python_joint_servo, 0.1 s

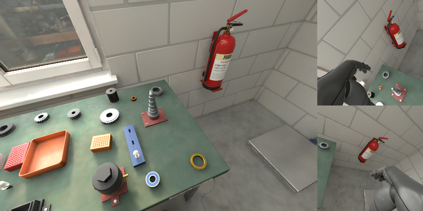R joints 13 140 41 99 126 -78 38, 424 -241 437, 0 0 -100, 100 0 0, 96, tips 15 -12 123, 21 106 124, 4 106 125, -13 107 122, -28 104 102. L joints 144 16 -65 64 81 -115 47, 503 96 511, 0 0 -100, -100 0 0, 96, tips 15 12 123, 24 -105 124, 6 -106 125, -11 -41 71, -22 -38 65. Torso joints 142. Base. Head 10 32. Camera 196 15 478, 69 15 -71, 17 -98 -4
right.servo_j([0.227, 2.438, 0.723, 1.729, 2.206, -1.361, 0.661])
right.gripper.move(0.096)
right.move_thumb(0.015, -0.012, 0.123)
right.move_index(0.021, 0.106, 0.124)
right.move_middle(0.004, 0.106, 0.125)
right.move_ring(-0.013, 0.107, 0.122)
right.move_little(-0.028, 0.104, 0.102)
left.servo_j([2.518, 0.285, -1.132, 1.118, 1.421, -2.011, 0.815])
left.gripper.move(0.096)
left.move_thumb(0.015, 0.012, 0.123)
left.move_index(0.024, -0.105, 0.124)
left.move_middle(0.006, -0.106, 0.125)
left.move_ring(-0.011, -0.041, 0.071)
left.move_little(-0.022, -0.038, 0.065)
torso.move(0.142)
base.move(0.000, 0.000, 0.000)
head.move(0.175, 0.558)

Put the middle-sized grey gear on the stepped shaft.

left.move_index(0.024, -0.102, 0.125)
left.move_middle(0.006, -0.105, 0.125)
left.move_ring(-0.010, -0.041, 0.066)
left.move_little(-0.021, -0.039, 0.059)
